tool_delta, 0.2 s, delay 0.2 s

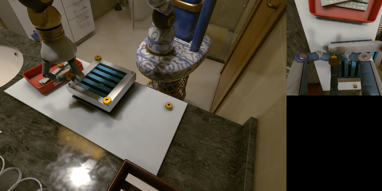R -222 375 379, 0 100 0, 88 0 47, 21, tips 0 -19 132, 15 8 133, -16 9 132. Camera 481, 3 77 64, 100 -4 0

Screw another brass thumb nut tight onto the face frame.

R505488500501500491485t500502499i494497496m506497497
